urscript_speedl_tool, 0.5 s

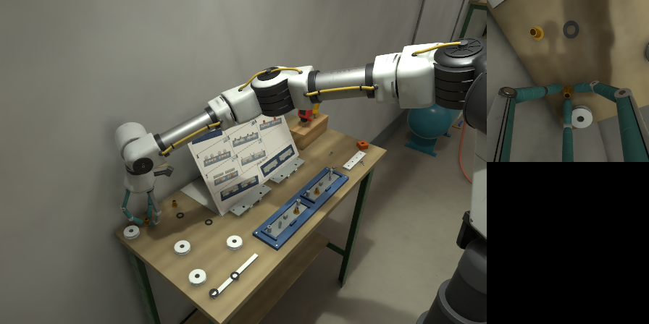R -297 782 772, -6 100 6, -13 5 -99, 24, tips 0 -18 199, 16 9 199, -16 9 199. Base. Camera 801, -1 60 80, 100 1 0

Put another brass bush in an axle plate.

speedl(in_tool([0.000, 0.000, 0.000, 0.00, 0.00, 0.00]), a=5)
rq_move(233)
set_thumb([0.000, 0.008, 0.000])
set_index([-0.008, -0.004, 0.000])
set_middle([0.008, -0.004, 0.000])
set_base([0.000, 0.000, 0.000])
